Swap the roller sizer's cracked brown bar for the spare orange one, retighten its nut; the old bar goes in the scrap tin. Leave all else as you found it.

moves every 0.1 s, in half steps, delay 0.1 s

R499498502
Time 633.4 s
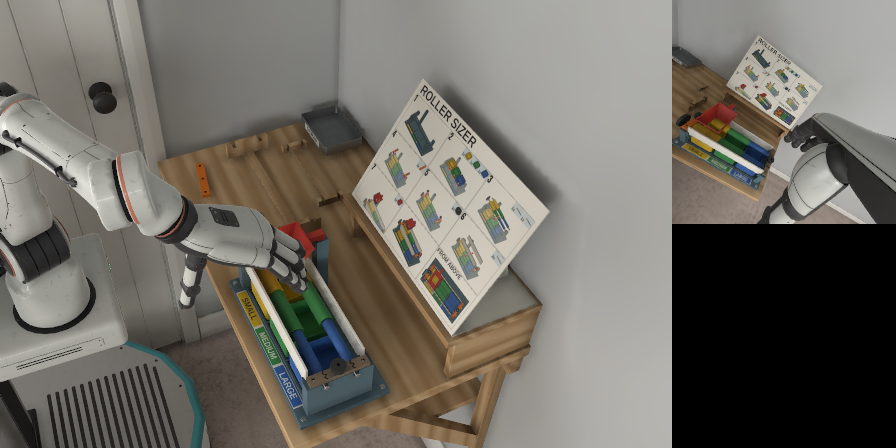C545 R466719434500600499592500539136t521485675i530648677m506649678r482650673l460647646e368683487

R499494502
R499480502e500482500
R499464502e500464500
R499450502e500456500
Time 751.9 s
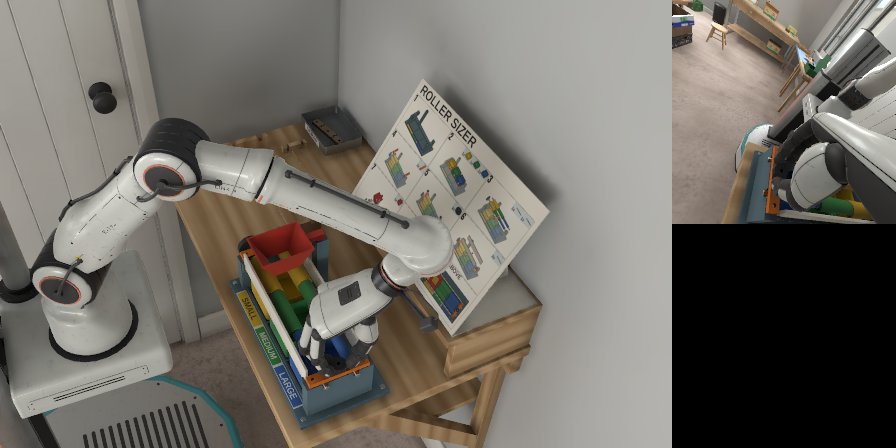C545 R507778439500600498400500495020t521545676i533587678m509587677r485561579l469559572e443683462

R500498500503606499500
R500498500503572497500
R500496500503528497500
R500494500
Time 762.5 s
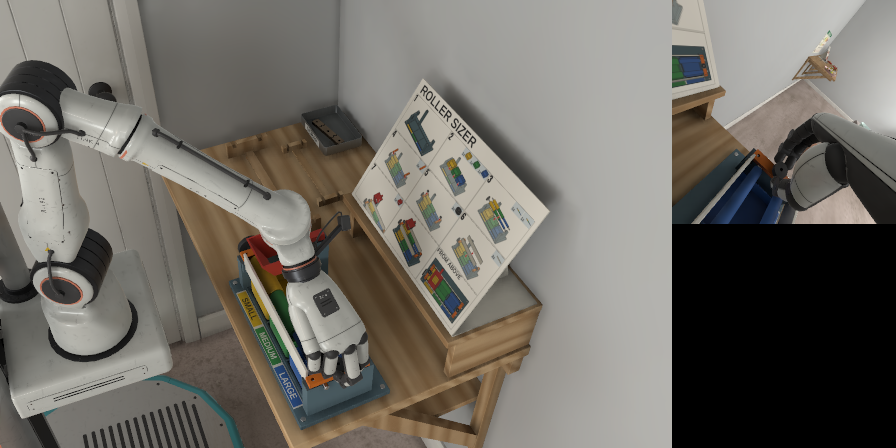C545 R506778439499600500555500416021t522547675i534589677m508589676r486557590l470556582e394663470

R503498499497602501500t501514496i498492498r500500496
R503498499497604501500t502515496r500501496l501501497
R501498498499606502500m500494498r500501496l500501497
R501498498501610503500r499501496l500501497
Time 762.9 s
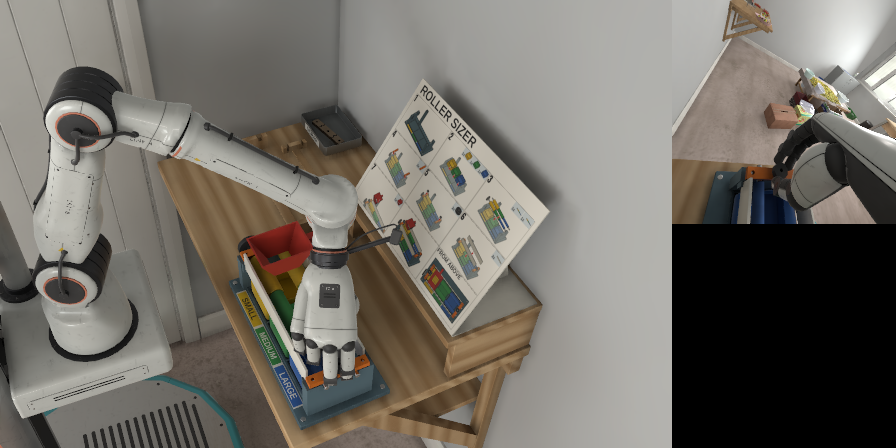C545 R507778439501600500487500401020t520546676i534587677m508588676r486557586l470557577e413667471

R501498498501610503500
R499498497502610501500t503516495i499492498r499501497l500501497
R499498497502610501500
R499498497502610501500
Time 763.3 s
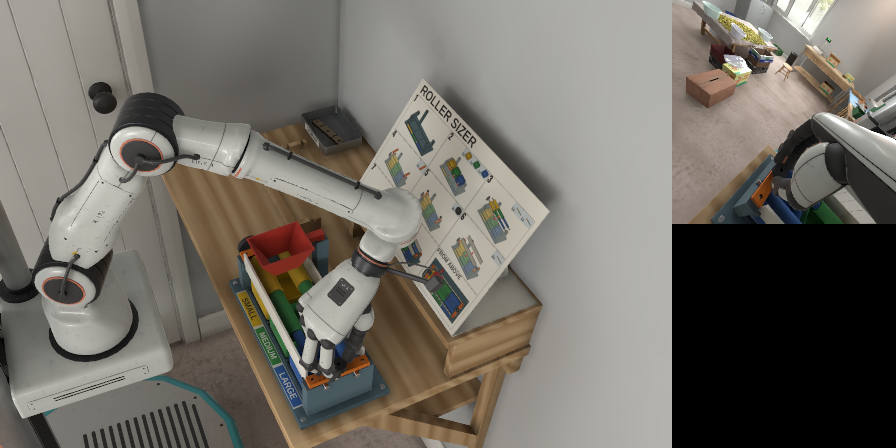C545 R507778439501600499418500442020t520547676i534587677m509588676r486558582l469558574e434676468

R499498497502610501500r500502499l500501499
R496498498502610501500
R496496498503608499500
R496496498503600499500t503512497i498494498m500495498
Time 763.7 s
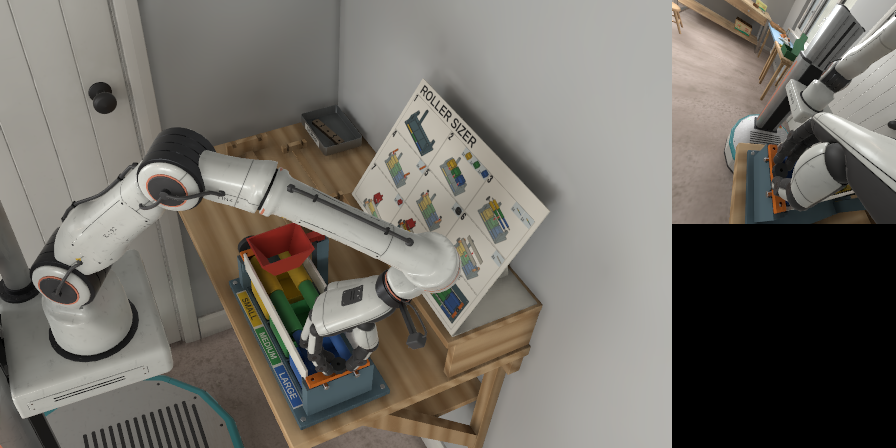C545 R507778439500600498402500520019t520547676i534587678m509588676r486560580l469560572e444685459

R496496500503566499500t501504499i499498499m500498499
R496494500503520497500t500499500i500501500m500501500r500499500
R497494501503464497500i501502500m500502500
R497496501503418499500t500499500i500502500m500502500
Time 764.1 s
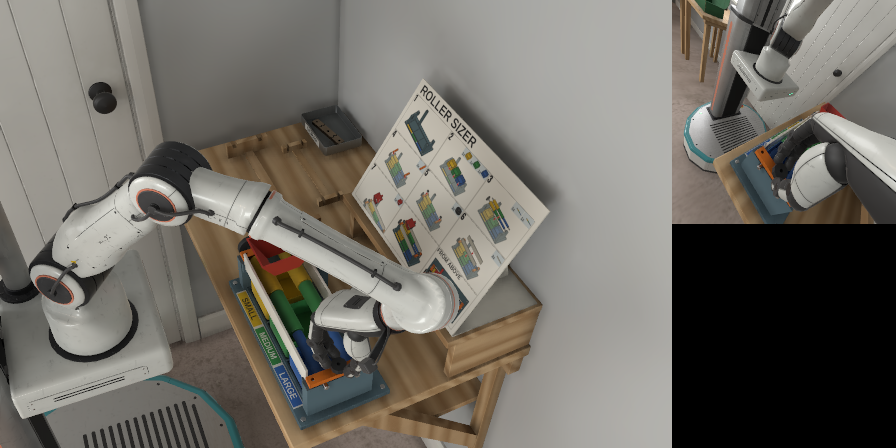C545 R507778438499600499423500563022t520545676i534588677m509588676r486560580l469560572e442685453

R500498504501396498500t500499500i500503500m500502500
R498498504500390500500t500496499i500506500m500505500r500500502l500499502
R497498503497388501500t500495500m500504501r500499506l501497504
R497498501497388501500m500503501r500499505l501497508
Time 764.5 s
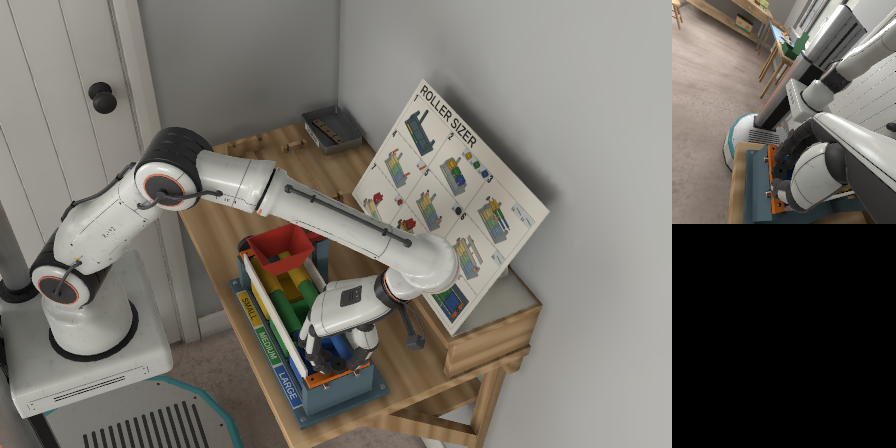C545 R507778439501600501400501499028t520542676i534592677m509592676r486559580l469559573e442683461

R499496502498388499500t501497501i499502501r500499509l501499504
R497496501500390500500l500500502
R497496501500388500500m500501500r500499506l500500502
R497498501498390499500r500500503
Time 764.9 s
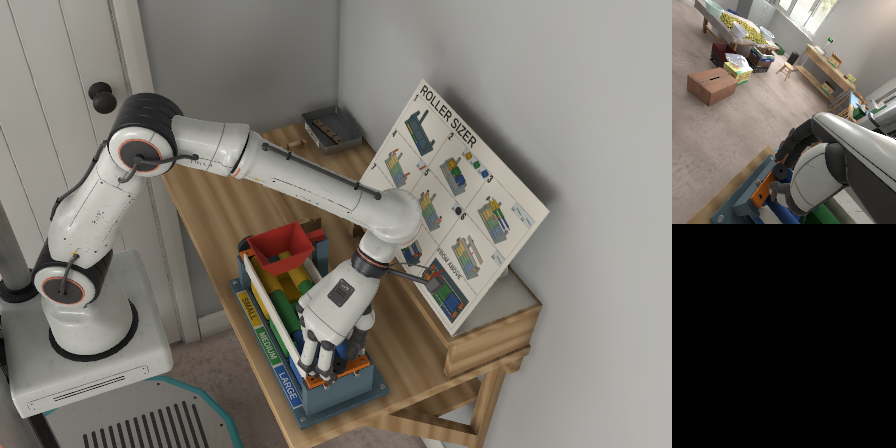C545 R507778439500600501433501426036t521537676i534596678m509595677r486557590l469557579e430674469

R497498503499392497500r500500502l500500502
R496498500499394497500t500502500i500497500m500499501r500500502l501499504
R496498500501396498500t500508500i500491500m500494501
R497498503501402498500t500511500i500494500m500489500
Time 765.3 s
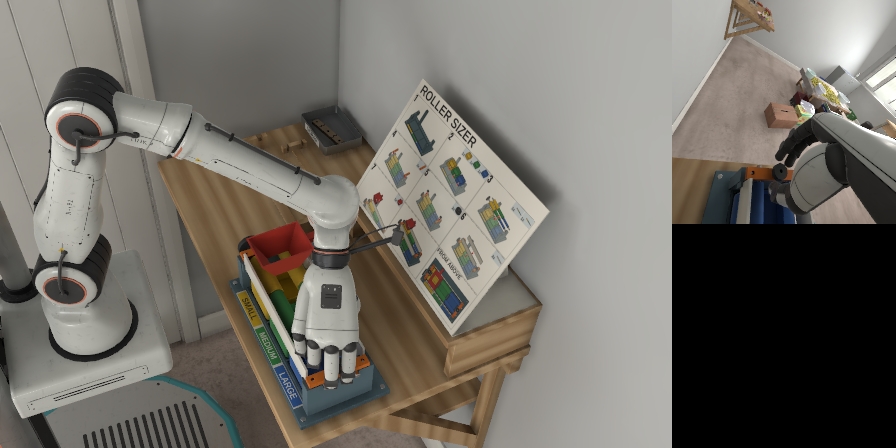C545 R507778439499600500508500400036t521538677i533595678m509595678r486557593l469556582e408665471

R497498501499424497500t500505500i500493500m500494500
R497498501500458496500t500499500i500498500
R499500502502506496500t500505498i499493498m500498498r500500498l500500499
R500500500501556498500t501513496i499491497m500494497r500500496l501500496
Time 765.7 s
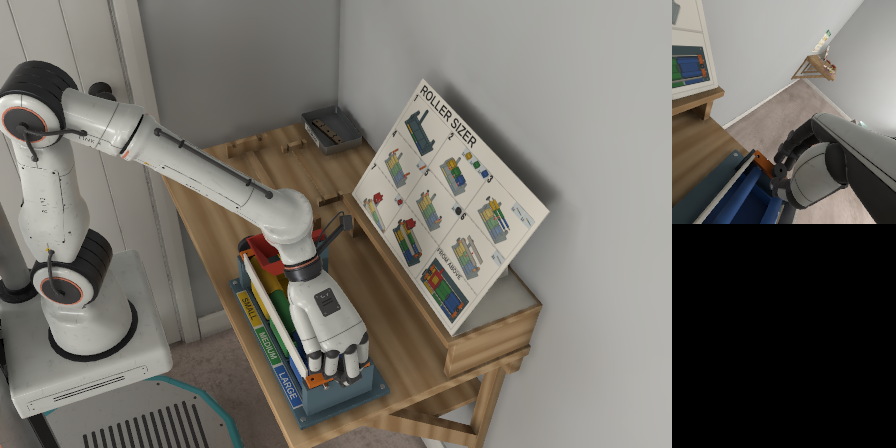C545 R506778439499600500558500419023t521544677i534589679m509588678r486557594l470556584e394663470

R500500500500588500500t502518495i498489496m500492496r500500496
R502498501497600501500r500500496l501501496
R502498501499604502500i498489497m500493497r500500496l501501496
R502498501499610502500r500500496
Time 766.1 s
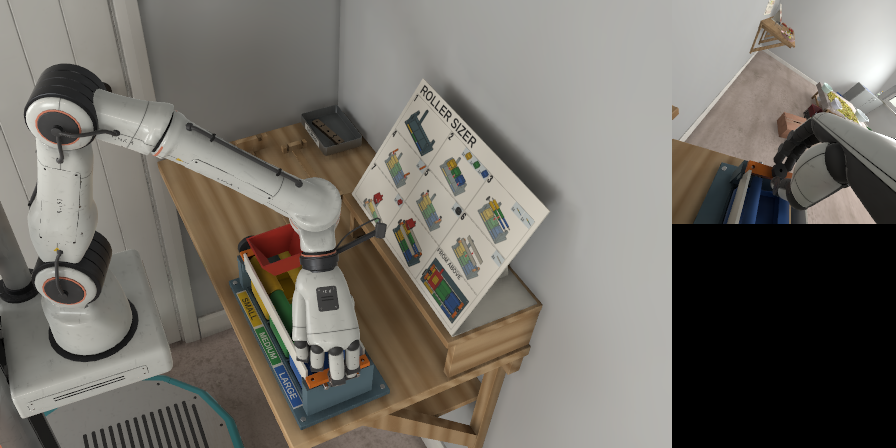C545 R506778439501600500508500400019t521546676i534588678m509586677r486557590l470556580e407665471

R500498500499612502500r500501496l500501497
R501498498499610502500t503517495r499501496l500501497
R501498498501610503500
R501498498502612501500r499501496l500501497
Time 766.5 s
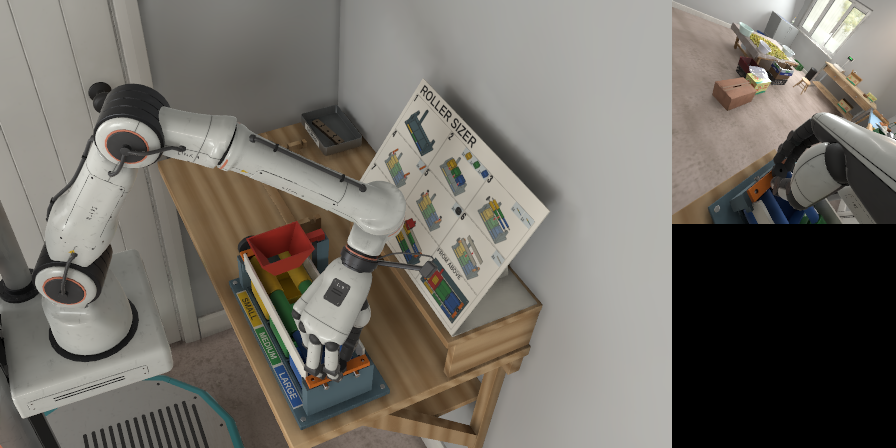C545 R507778439501600499433500426019t521546676i534587679m509586677r486557584l470558576e429674470

R501498498502612501500
R499498497502612501500
R499498497502610501500r500502499l500501499
R498496499503608499500
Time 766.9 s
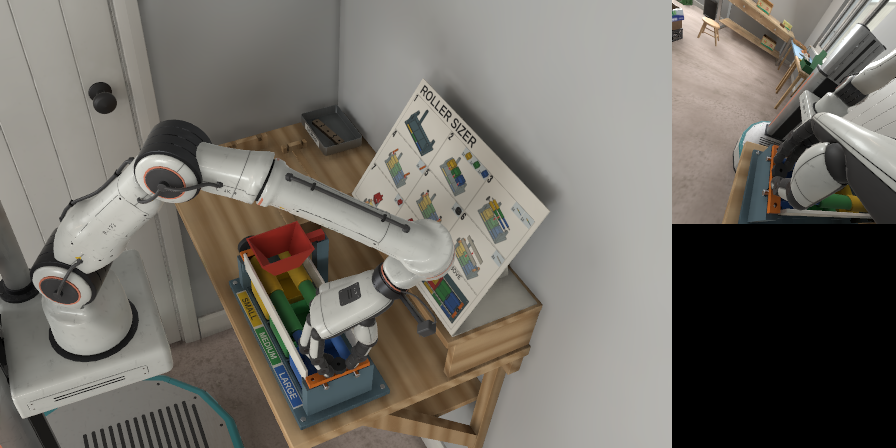C545 R507778439500600499400500500019t521546676i534588679m509586677r486558581l469559573e443683461

R496496498503600499500
R496496498503562499500m499493498r499502499
hold
R497496501501504498500
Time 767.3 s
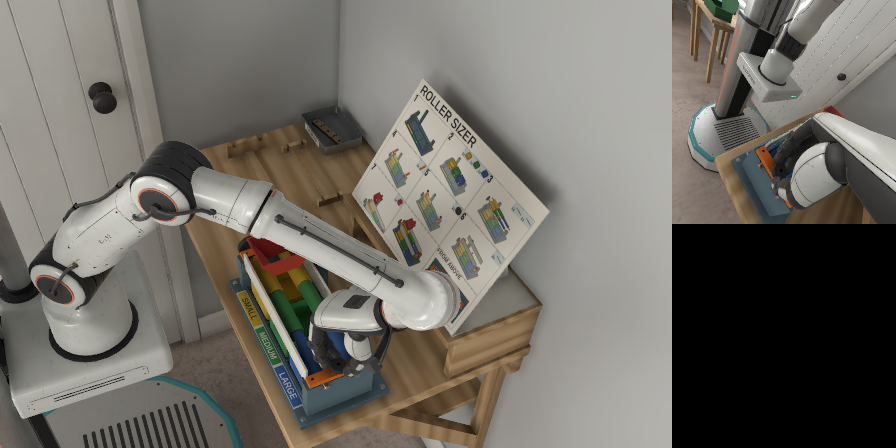C545 R507778438499600499421500562019t521546676i534588679m509586677r486560580l469559572e443685453

hold
hold
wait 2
R497496501
hold
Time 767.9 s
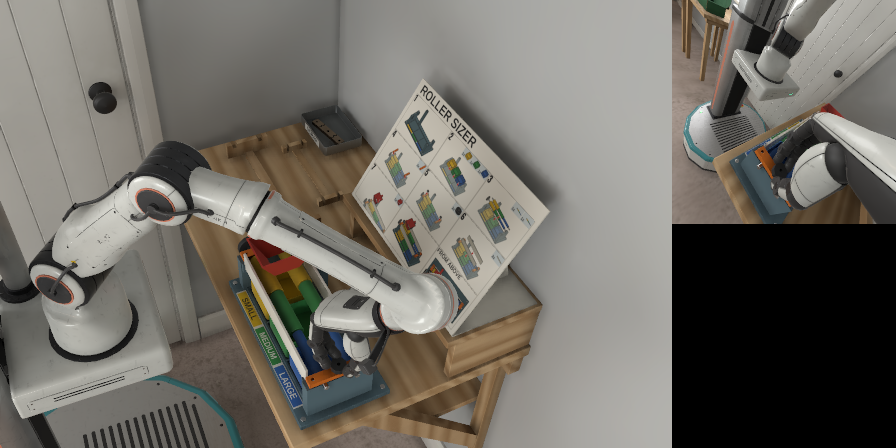C545 R507778438500600500422500563019t521546676i534588679m508586677r485561580l469560572e442685453

hold
R497494501500502500500t502509498i499494499m500497499
R497494501500498500500t499500500i500499500m500499500
R497494501501462498500t500499500i500501500m500501500
R497494501501418498500t500499500i500502500m500502500
R499496502500396500500t500498500i500502500m500502500
R499500502497392501500t500498500i500503500m500503500
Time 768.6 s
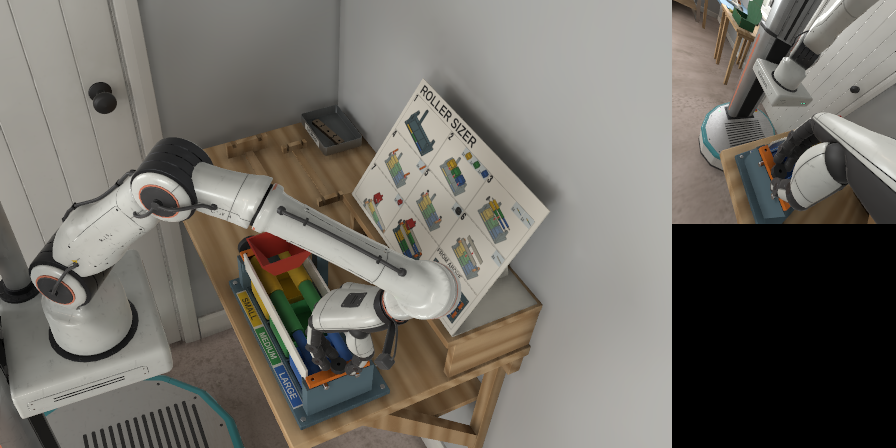C545 R507777439501600501408501538023t521544677i534589679m508588678r485561580l469560572e443684456

R498500504497390501500t500493499i500507499m500508499r500497504l501498504
R497498503497390501500t500495500r501496505l500498504
R497496501497388501500i499503499m501504500r500498508l501497508
R497496501498388499500r500499505l500499505
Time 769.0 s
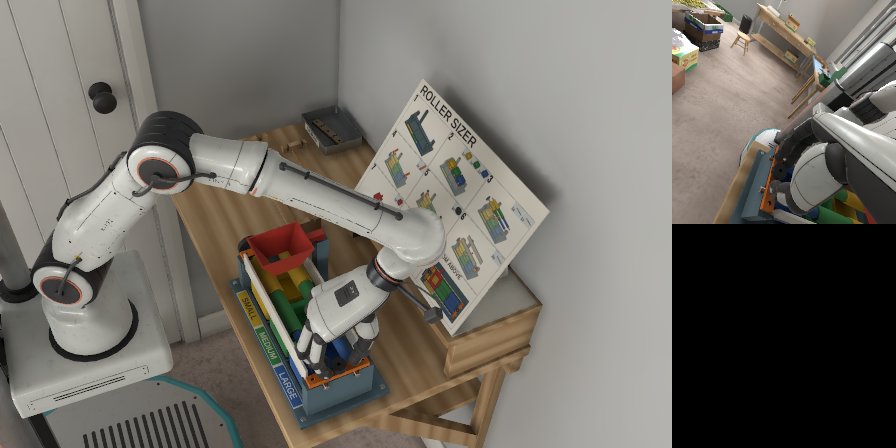C545 R507778439501600501409501460036t521538676i534596678m508595677r486558583l469558575e438679466

R497496503498390499500l501500504
R495498502498390499500r500500503l501500502
R496498500498390499500r500500503l501500502
R496498500501392498500t500502500i500499500m500499500r500500505l501499504
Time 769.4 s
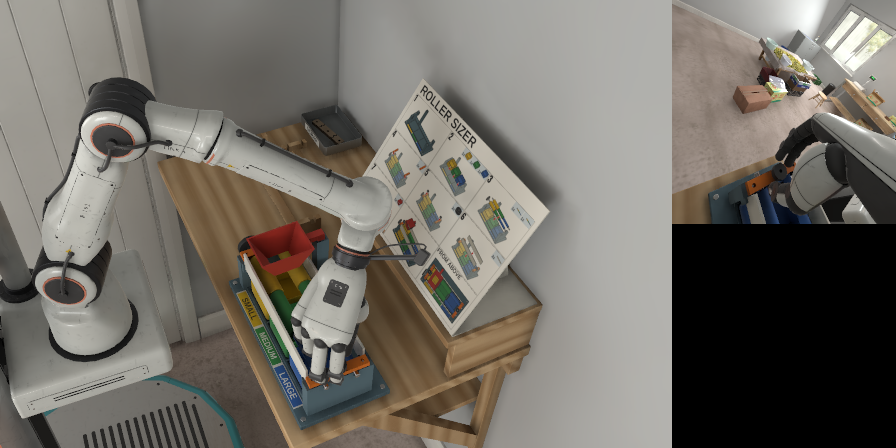C545 R507777439500600501468501405037t521538677i533596678m509596678r486557589l469557581e420669471

R497498503501398498500t500507500i500494500m500493500
R497500501501402498500t500511500i500489500m500489500
R496500500499424497500t501505499i500498500m500498500r500500499l500500499
R496498500500460496500t501509497i500497499m499497498r500501496l500500496
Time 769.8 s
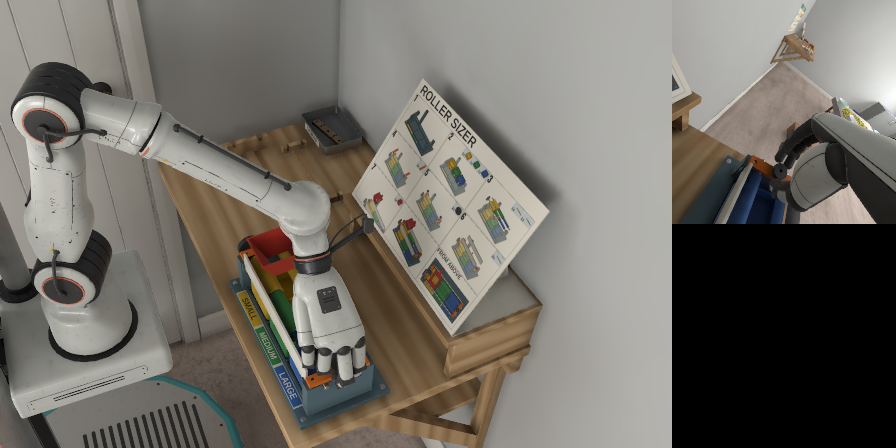C545 R506778439498600500544501410024t521544677i533590678m509589678r486557594l470556585e398663470

R497498501502508496500t501516495i499495498m499494497r500500496l501500496
R500498500501556498500i499493498m500493497r500500496l501501496
R503498499498586499500t500515496i499492498m500492498r500500496l501501496
R503498499497600501500t501515496i499492498r500501496
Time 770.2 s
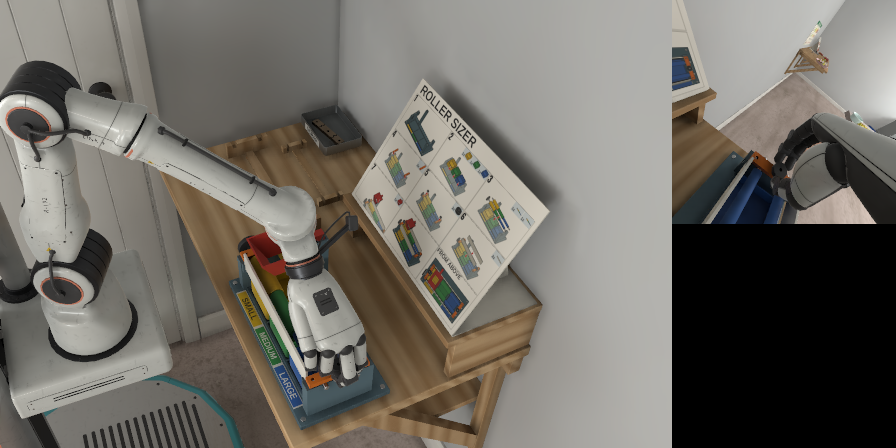C545 R506778439500600501543501410020t522547676i534589678m509588677r486557589l470556581e397663470

R503498499499606502500t502516496r500501496l501501497
R503498499499608502500t502517495i498493498m500493497r500501496l500501497
R501498498499610502500t503517495r500501496l500501497
R501498498501610503500r500501496l500501497
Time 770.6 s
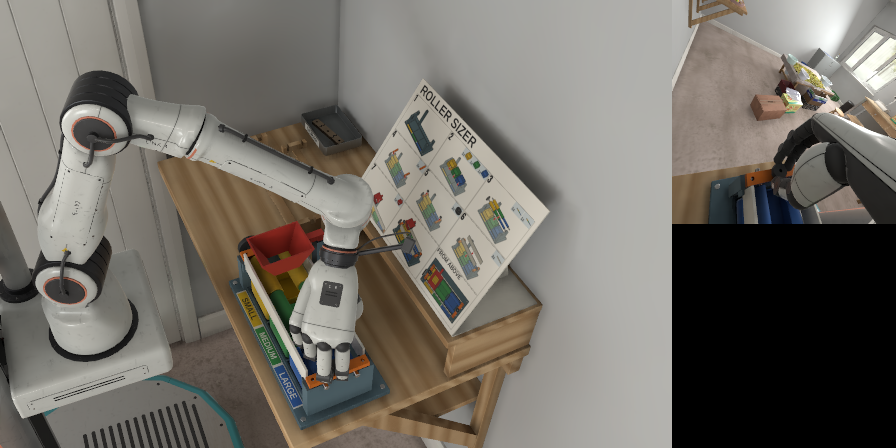C545 R507778439501600500468500405019t520547676i534587678m509587677r486558584l470557576e419669471

R501498498501610503500
R499498497502612501500r499502498l500501498
R499498497502610501500
R499498497502612501500
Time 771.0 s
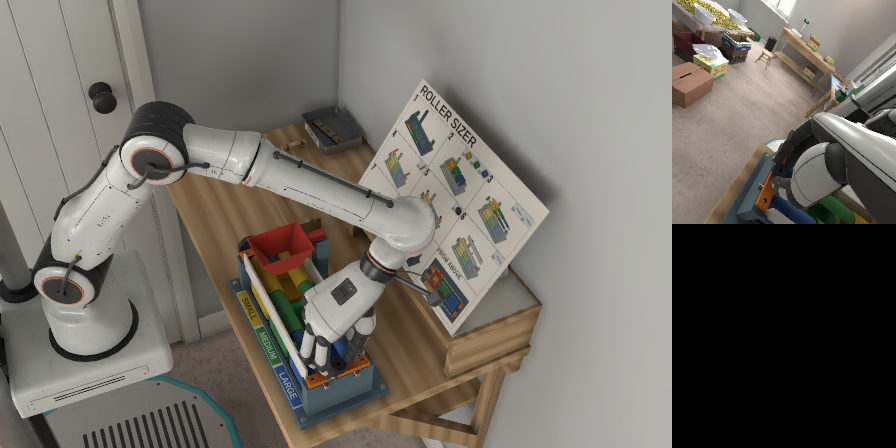C545 R507778439501600499408500460019t520547676i534588678m509587677r486559580l469559573e438679466

R497498497502610501500
R496498498503608499500
R496498498503600499500t503513496i499494498m500495498r500501499
R496496500503566499500t501504499i500498499m500498499
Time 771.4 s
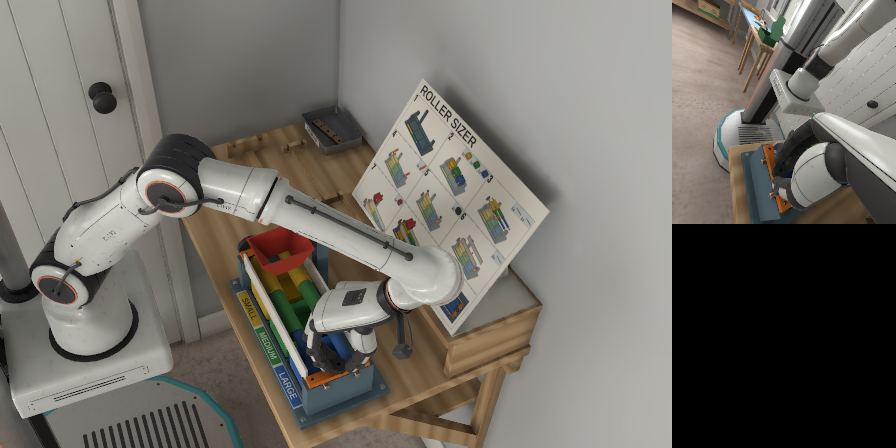C545 R507778439500600499408500539019t520547676i534588678m509587677r486560580l469559572e444685456

R496496500503520499500t500499500i500501500m500501500r500499500
R497496501503464499500i500502500m500501500r500499500
R497496501501418498500t501499500i500502500m500502500
R498496504501396498500t500499500i500503500m500502500
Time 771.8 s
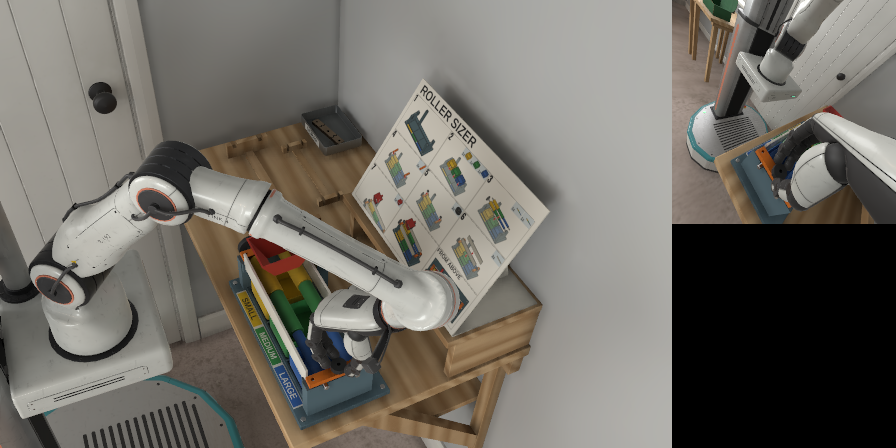C545 R507778438500600500416500555023t520544676i534589678m509589678r486560580l469559572e443685454

R498496504500390500500t500494500i500506501m500506500r500500502l500499502
R498498504499388502500t500493500i500505500r500499505
R497498503497390501500t501495500i500503500l501497507
R497498501498390499500r500498509l501499505
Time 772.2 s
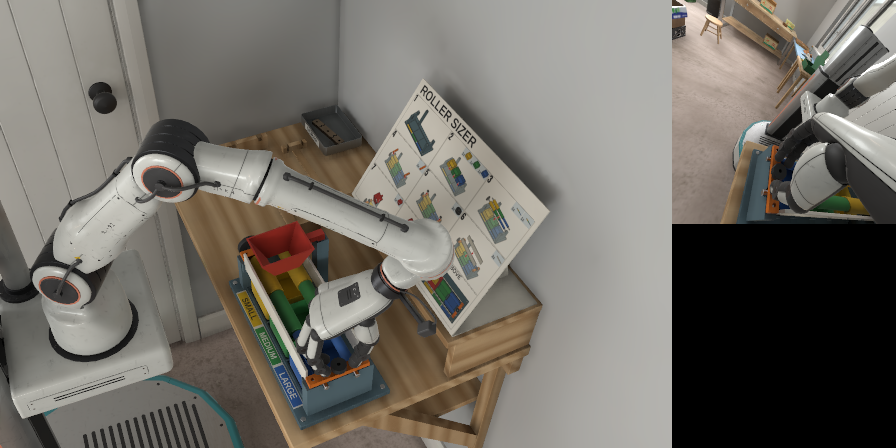C545 R507777439500600501402501478034t520539676i534594678m509594678r486559582l469558574e441681464

R497498501498388499500l501499503
R497498501498390499500r500499506l501498504
R497496503498392499500r500500503l501498504
R497496503500392500500r500500503
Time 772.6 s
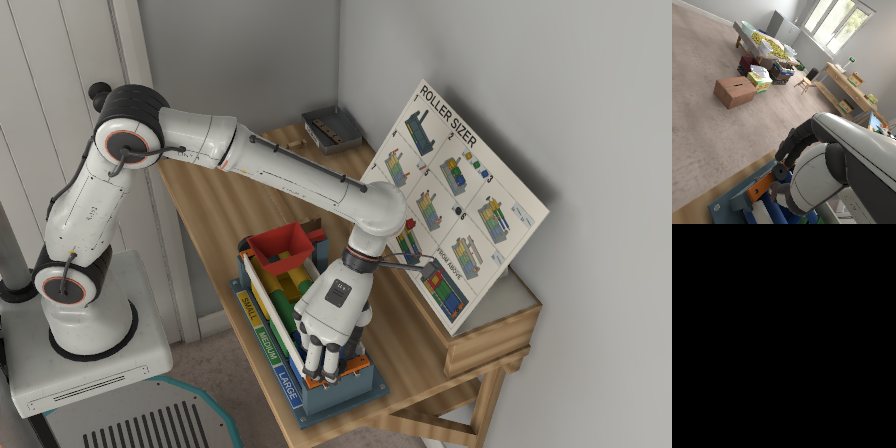C545 R507778439500600501450501414036t521537676i534595678m509595678r486557591l470556580e425671470

R496498500501394498500t500501500i500499500m500499500l500501503
R496500500501398498500t500507500i500494500m500493500
R496500500499402497500t500508500i500493500
R497498501500422496500t501505499i499499499m500498499r500500499l501500500
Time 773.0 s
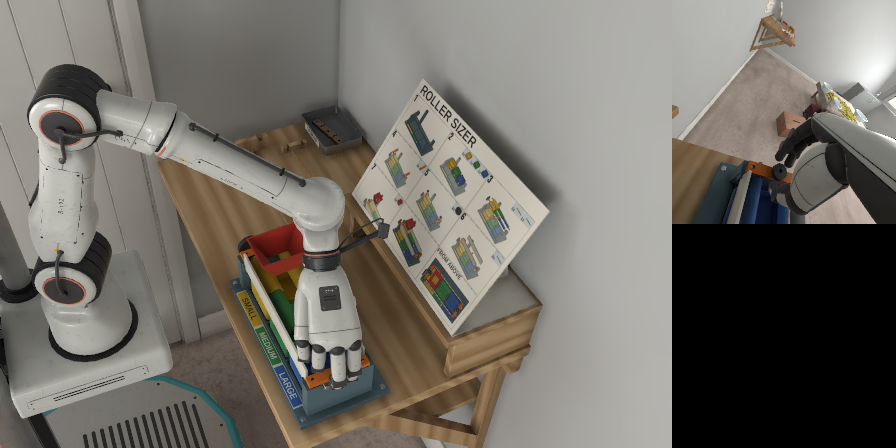C545 R506778439498600501526501403033t521539676i534593678m509593678r486557594l470555584e403664470

R497498501502458496500t501500500i500499500m500499500r499500500
R499498502501506498500t500498500i500501500m500496500
R499500502499556497500t500497501i500502501m500497501
R502500501499588497500m500499500r501500500
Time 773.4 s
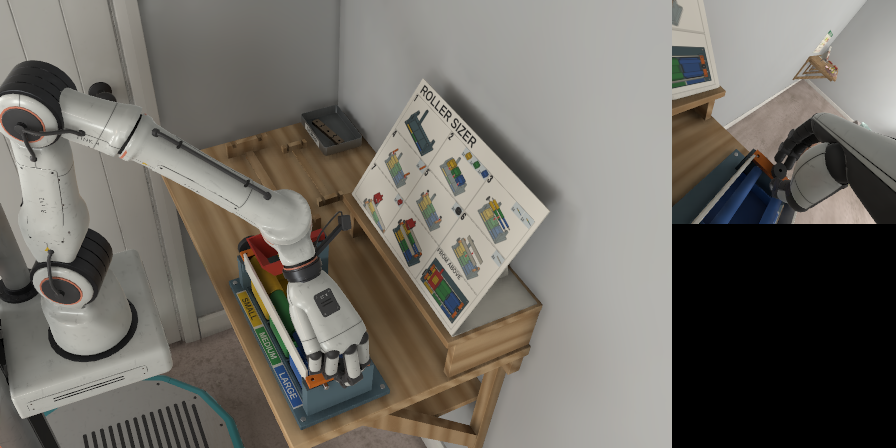C545 R506778439499600500555501416025t521543676i534591678m509589678r485557594l470555584e394663470

R502500501500602500500t500507499i500497500m500498499r501500499l500500499
R502500501499606502500t501515496i499492498m500494497r500500496l500500496
R502502501499608502500t502519494i499490497m500492496r500500496l501500496
R502502501499610502500t503516495i499493498r500500496l501501496
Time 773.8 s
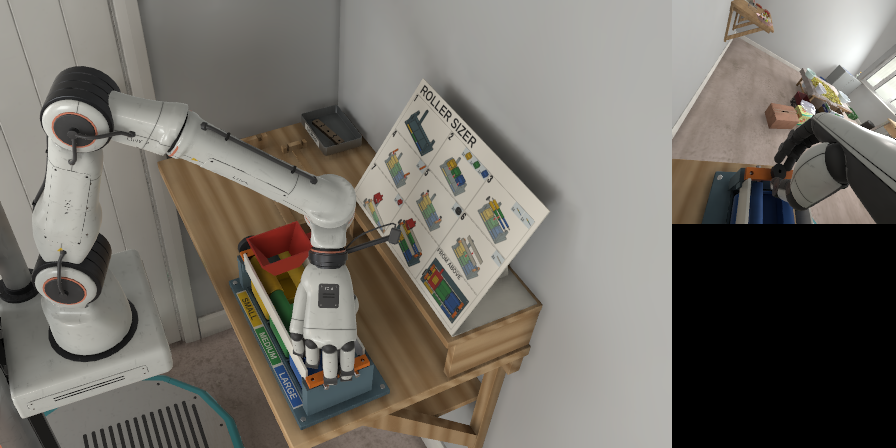C545 R506777439501600500488500401021t520545676i533589678m509587677r486557592l470556583e413666471

R503500499501610503500t503516496i499492498m499493498r500500496l501501496
R503500499501612503500r500500496
R501500498502612501500r500501496l500501497
R499502497502610501500r500501496l500501497
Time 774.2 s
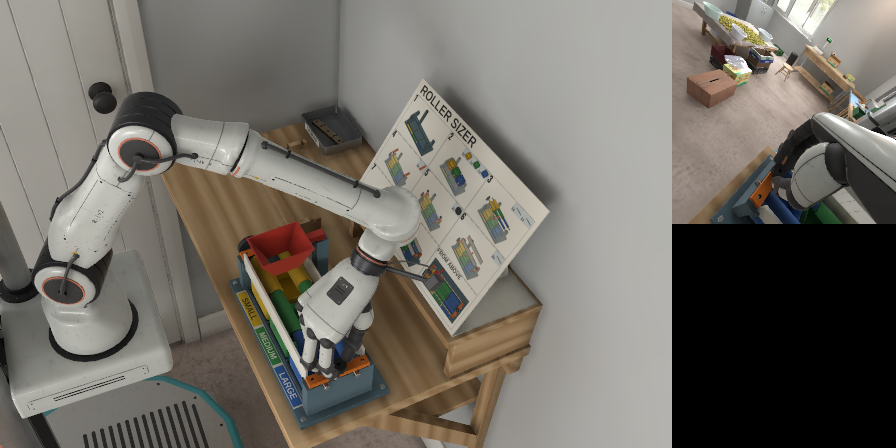C545 R507777439501600499419500442019t520547676i534589678m508586677r486557587l470557578e434676468

R499502497502612501500
R499500497502612501500t504515495r499501496l500501497
R497500497503608499500
R496500498503598499500
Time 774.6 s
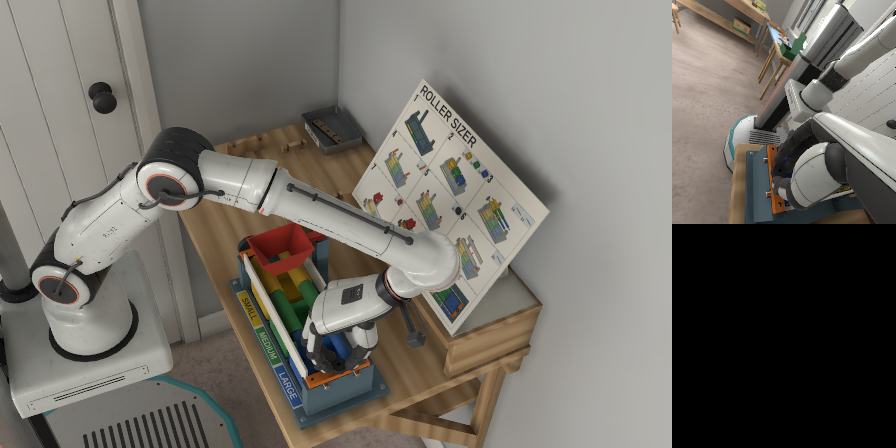C545 R507778439500600498402500521019t521547676i534589678m508585677r486558582l470558574e444685459

R496500498503564499500r500502499l500501499
hold
hold
Rr499502499
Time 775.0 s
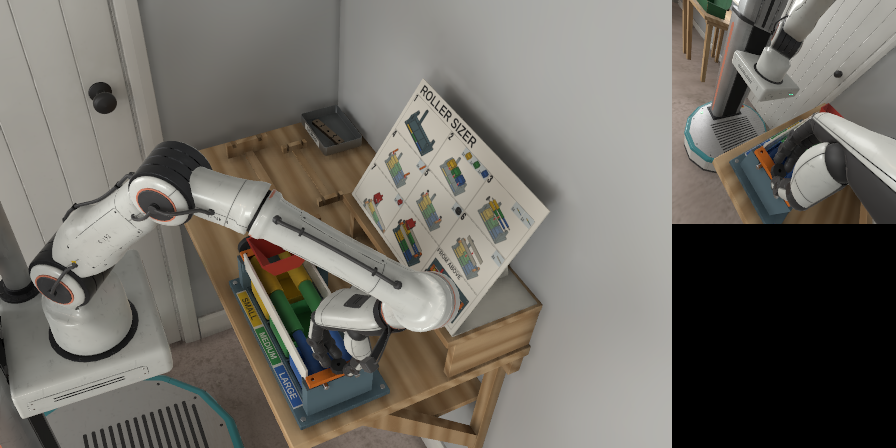C545 R507778439499600499422500563019t521546676i534589678m508585677r486559580l469559572e442685453

Rt502512497i499494498m500496498
R497498501500504500500t501504499i500498499m500499499r500500499
R498498499500500500500t500499500i500501500m500501500r501499500
R498498499501460498500t500499500i500501500m500501500
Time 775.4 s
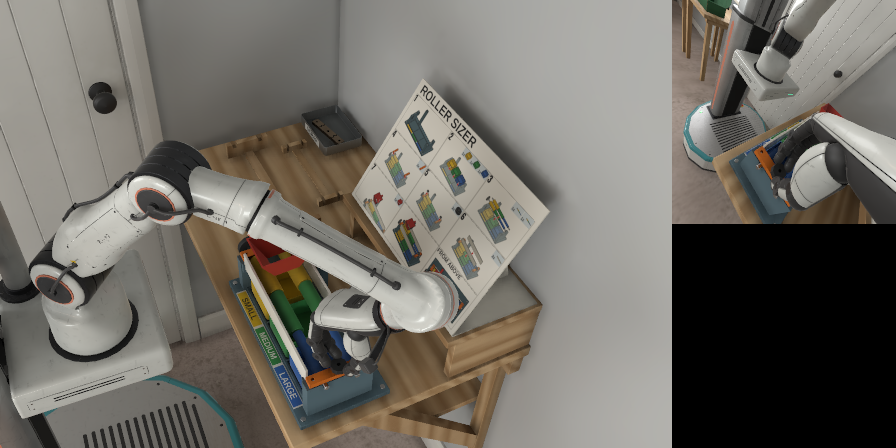C545 R507778439500600500423500564020t521546676i534589678m508585677r486561579l469559572e442684453

R497498501501418498500t500498500i500502500m500502500
R498498504500396500500t500498500i500502500m500502500
R499498502497390501500t500494500i500506500m500507500r500499502l500499502
R497498501497390501500t500494500i500504500m500508500r499498506
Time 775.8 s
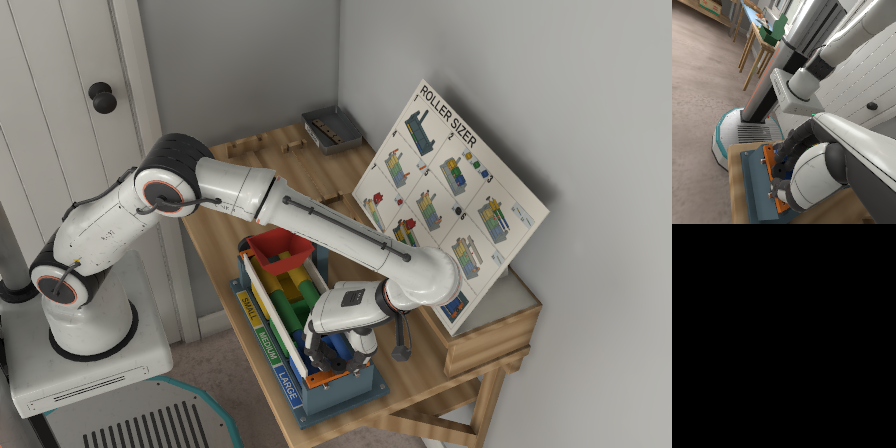C545 R507778439501600501402501519025t521543676i534591678m508588677r487560580l469559572e443684458

R497496503497388501500r499499505l501497507
R497496503498390499500r500499509l501498505
R498496504498390499500l502497505
R497496501498390499500m501500501r500499506l501498504
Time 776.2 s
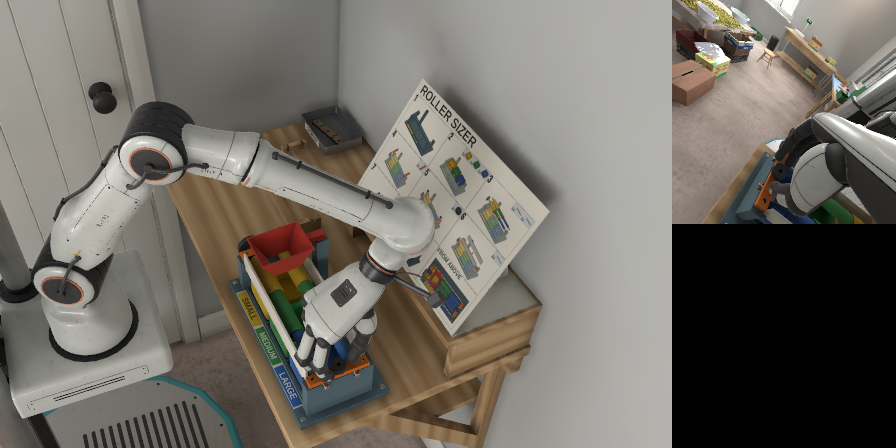C545 R507778439500600501419501441037t521538676i534595678m508596677r486558587l469556578e434676468

R497496501498390499500t500500501
R497496503500392500500r500500502l500500502
R497496501501394498500m500498499l500501503
R496498500500400496500t500506500i500494501m500492500r500500501
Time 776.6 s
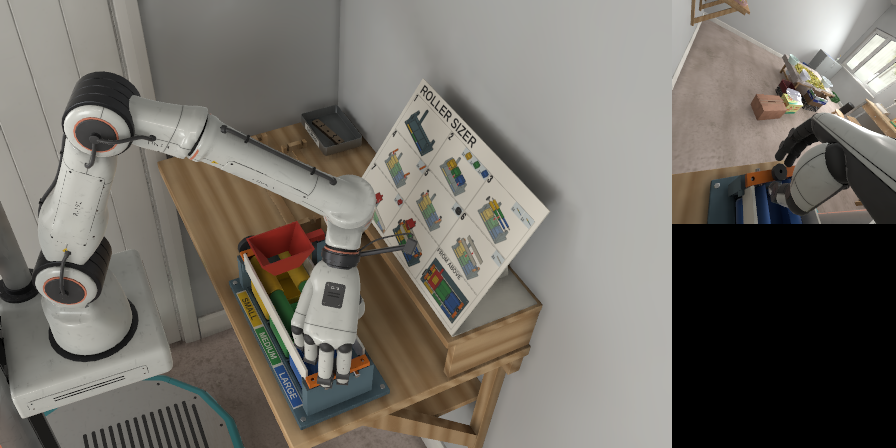C545 R507778439499600501489501401037t521537677i534595678m509596678r486557593l470554582e414667471

R496498500500402496500t500511500i500489501m500489500
R497498503499422497500t501506499i499499500m500498500
R497498501501458498500t500501500i499497500m500499500
R499498502502506496500t500505498i499494498m500496498
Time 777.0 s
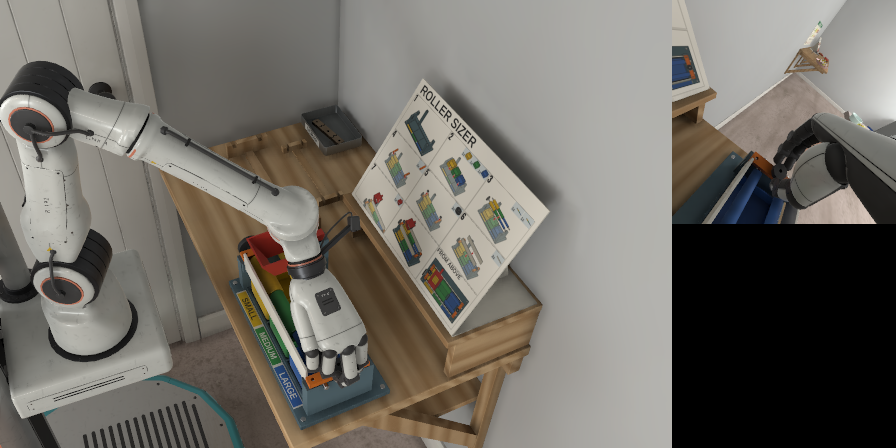C545 R506778439499600500554500416023t521544677i534589679m509589678r486557594l470555585e395663470

R500498500499556497500t500512497i499489498m499491497r500501496l501501497
R502500501498588499500t502519495i499488497m499489496r500500496l501501496
R502500501500600500500i498489497r500500496
R502498501499606502500t503519495r500500496l501501496
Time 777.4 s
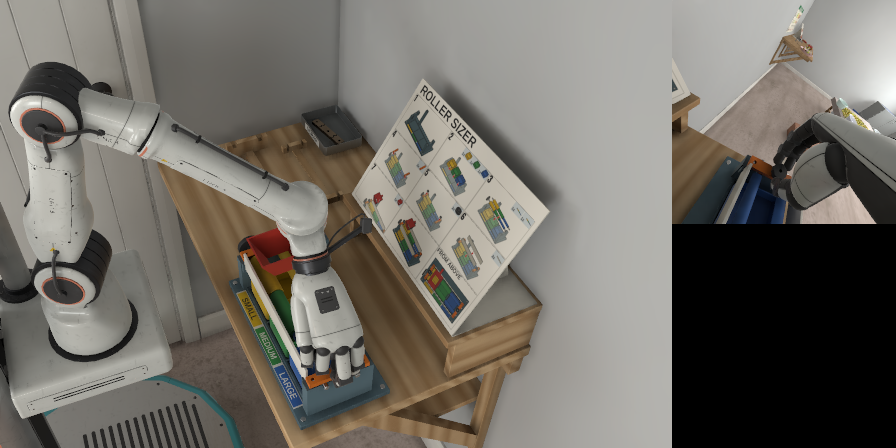C545 R506778439500600500526500403020t520545676i534586678m508587678r486557591l470556582e402664470

R502498501499608502500r500500496
R502498501499610502500r500501496l501501497
R500498500499610502500r500501496l500501497
R500498500501612503500
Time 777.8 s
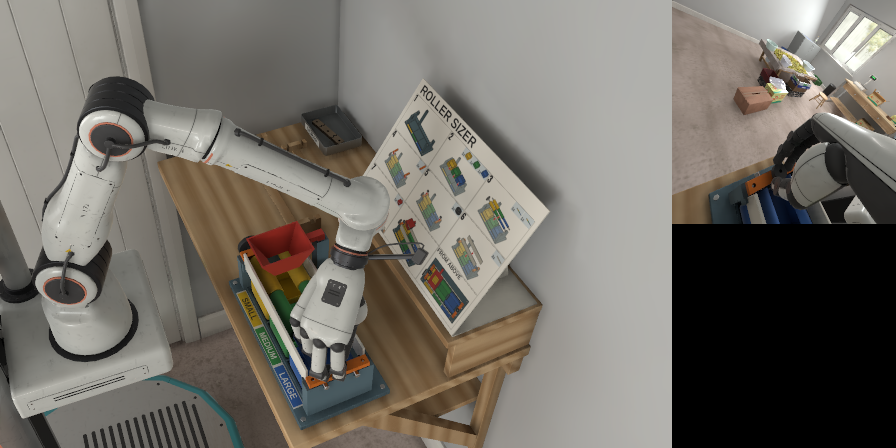C545 R507778439501600500450500414019t520546676i534586679m508587678r486557586l470557578e424671471

R500498500502612501500r499501496l500501497
R501498498502612501500
R498498499502612501500i498489496r499501497l500501497
R498498499502610501500
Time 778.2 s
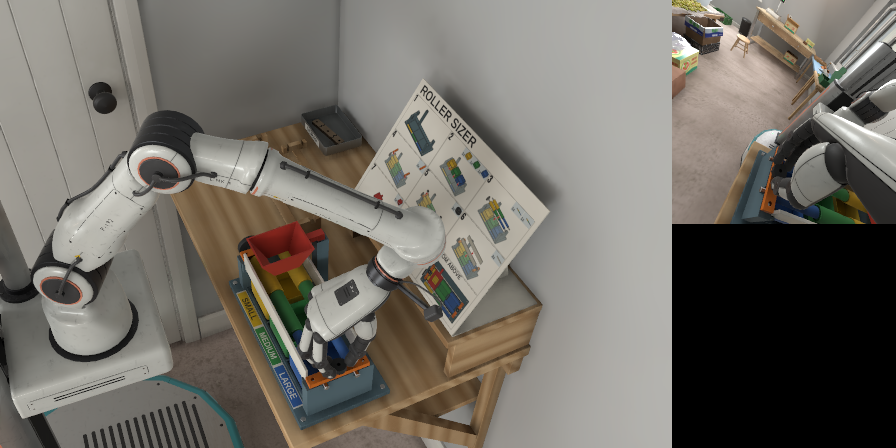C545 R507778439500600499402500480019t520546676i534586679m508587678r486559582l470559574e441681464

R498498499503610499500t504517494r500502498
R498498499501600498500t503513496i498492497m500493497r500502499
R497496501503564499500t501504499i499497499m500498499r500500501
R497494501503520499500t500499500i500501500m500501500r500499501l500500501
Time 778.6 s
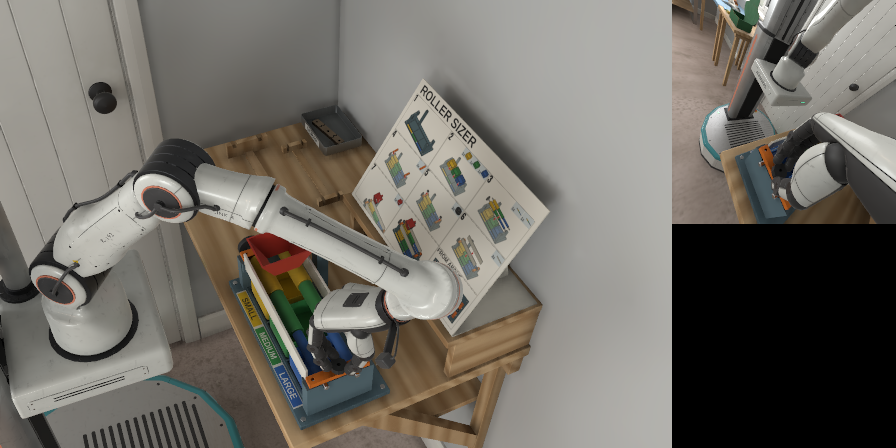C545 R507778438499600499417500556019t520546676i535586678m508586677r486560579l469559572e443685454

R497494501501464498500t500499500i500501500m500502500
R499496502501418498500t500499500i500502500m500502500
R498498504501396498500t500499500i500502500m500502500
R498498504500390500500t500495500i499506500m500505500r500499502l501499501
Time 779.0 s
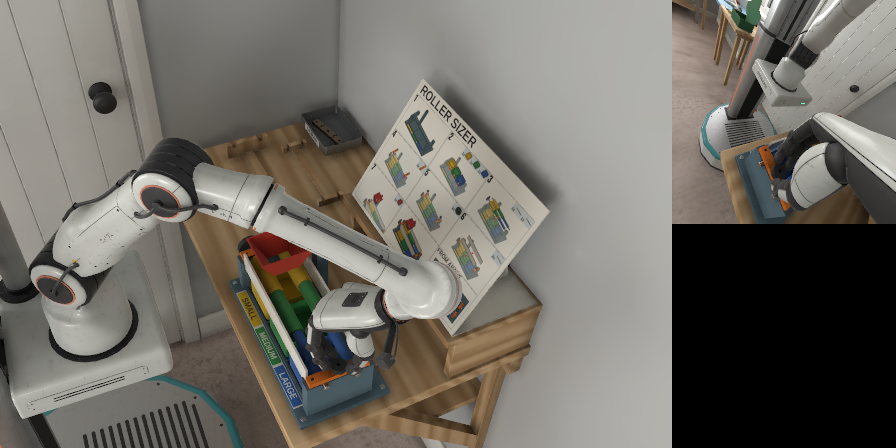C545 R507777439501600500408500539024t520544677i535588678m508589678r486559580l469559573e443685456

R499498502497388501500t501493500i499508499m500506500r500500505l500499502
R499498502497388501500t501495500i499506499r500499505l501497505
R497498501497390501500i500502500m501502500r500499509l501498508
R495496502498390499500
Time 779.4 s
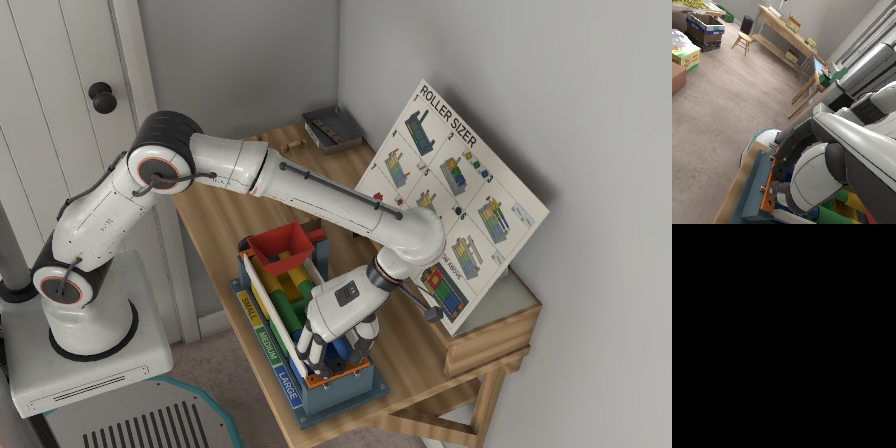C545 R507778439501600501409501459036t521538676i534596678m508595678r486558585l469558576e438679466

R495496502498390499500r500499506l501499505
R497496501498388499500l500500502
R497498501498392499500l500500502
R496498500499396497500t501502500i500498500m500499500
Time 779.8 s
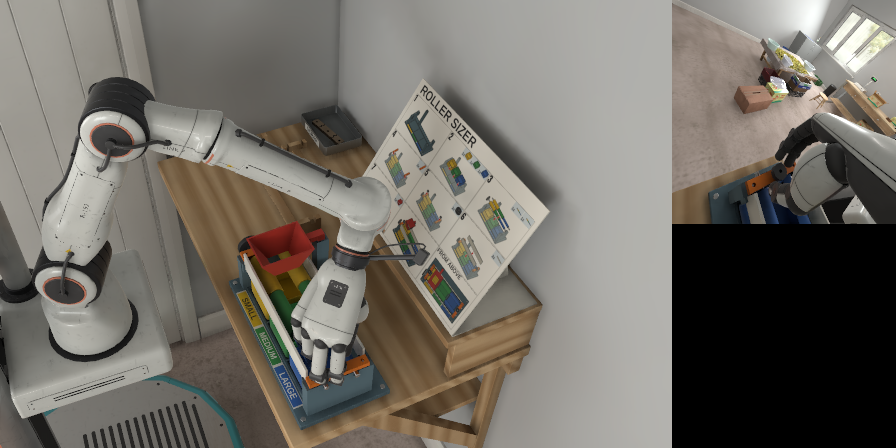C545 R507778439500600501469501405037t521537676i534596678m509595678r486557593l470556583e419669471

R495498502501398498500t501507500i500492500m500493500
R497498503501402498500t500504500i500495500m500497500
R497498501499424497500t500506499i499497499m500497499r500501499l501500499
R497498501500458496500t500502500i500496500m500497500r500500501l501499500
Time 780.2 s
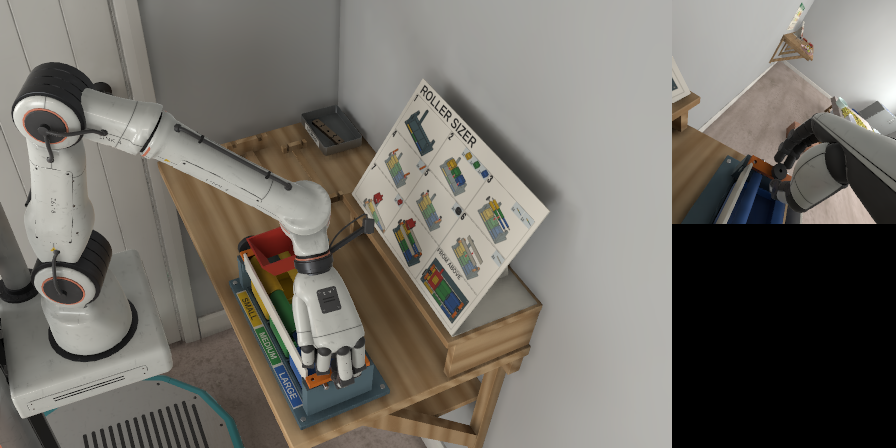C545 R506778439498600500543501410027t522542676i534590678m509591678r486557593l469556584e398663470

R498498499502506496500t500503500i500495500m500496500
R500500500501556498500i500501500m500500501l500500501
R502500501500588500500t500500501m500502500
R502500501497598501500t501506499i499494499m500497499r499501498l500500499
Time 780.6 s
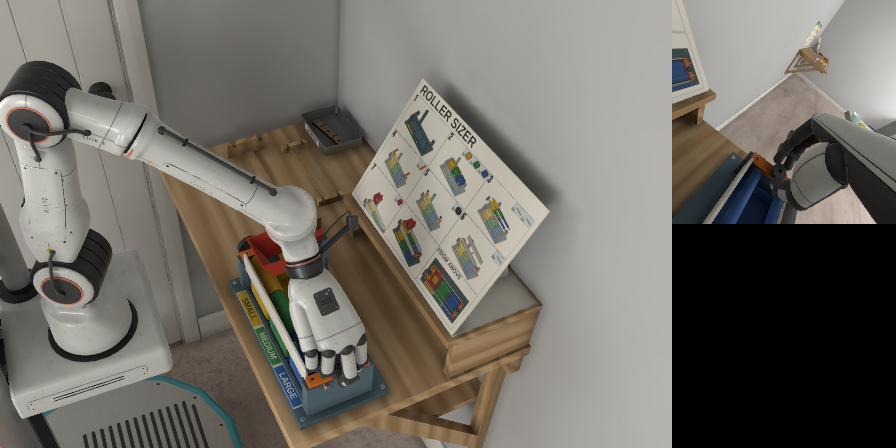C545 R506777439500600501542501409023t521544676i534589678m509589678r486557594l470555584e397663470

R502500501499604502500t502513496i499490498m499492497r500500496l500500496
R502502501499608502500t502518494i499488497m499490496r500500496l501500496
R502502501499612502500m499492497r500500496l501501496
R502500501501610503500t503517495i498490497m500493498r500500496l501501496
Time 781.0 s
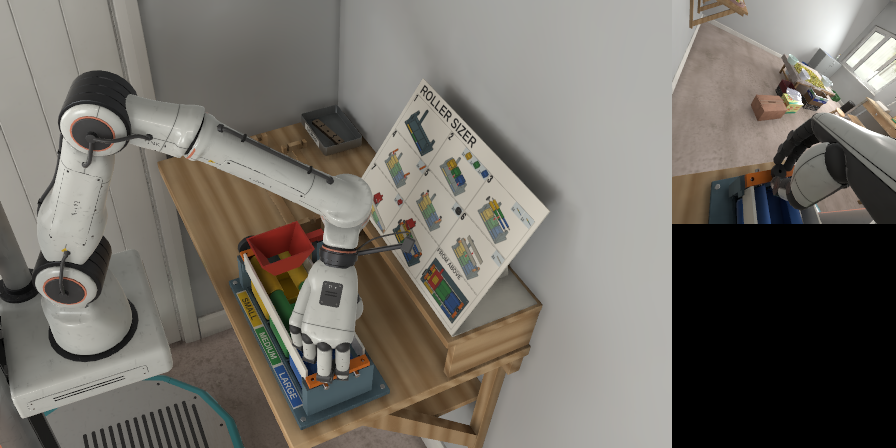C545 R507777439501600500468501405019t521546676i534587678m509587677r486557590l470556581e419668471

R501500498501610503500r500500496
R501500498501610503500r500501496l500501497
R501502498502612501500r500501496l500501497
R498500499503612499500
